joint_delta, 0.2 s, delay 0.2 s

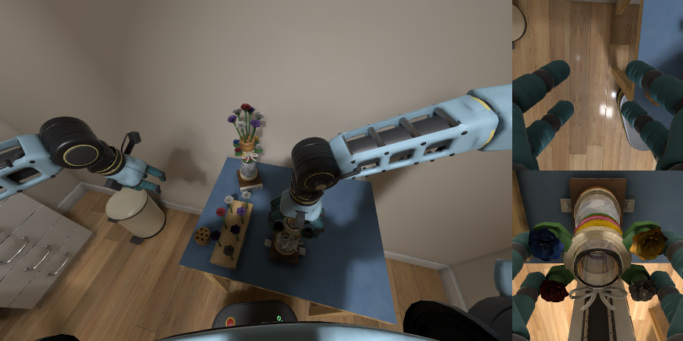R joints 118 40 -121 135 -82 67 14, 318 -114 199, -1 0 -100, -29 -96 1, 87, tips 18 -52 132, 19 51 132, -19 53 131, -19 -53 131. L joints 92 76 -94 125 79 -73 125, 453 268 222, 29 -8 -95, -27 -96 0, 41, tips 19 29 132, 19 -29 131, -19 -28 131, -19 28 131. Torso joints 755. Base. Camera 129 -5 650, 63 -5 -78, -7 -100 0

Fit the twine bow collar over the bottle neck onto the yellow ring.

R500500500500500500500503t500498500i500502500m500502500r500498500 L490504501502528511379510t500505500i500495500m500494500r500506500 B500500500
